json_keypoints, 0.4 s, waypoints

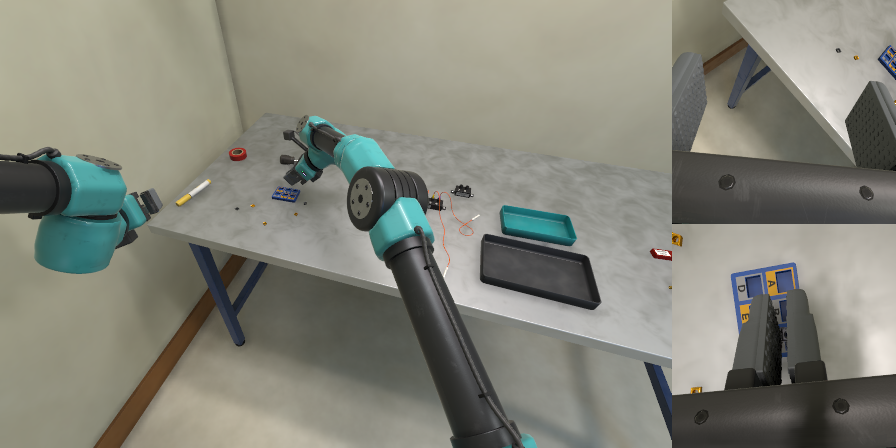R 889 -23 60, 31 65 -70, 90 -43 0, 9. L 579 293 247, 88 10 -47, 21 -96 18, 94. Camera 51 -14 655, 71 -13 -69, -17 -98 0
{"right": {"points": [852.1, -101.4, 143.4, 876.2, -17.4, 59.9, 902.0, -29.6, 60.0]}, "left": {"points": [473.9, 280.8, 302.6, 591.2, 238.2, 256.9, 567.5, 347.8, 236.4]}}

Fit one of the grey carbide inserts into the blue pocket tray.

{"right": {"points": [856.0, -93.9, 137.4, 881.1, -10.1, 54.2, 905.7, -21.8, 54.3]}, "left": {"points": [473.8, 280.8, 302.6, 591.0, 238.2, 257.0, 567.5, 347.8, 236.4]}}
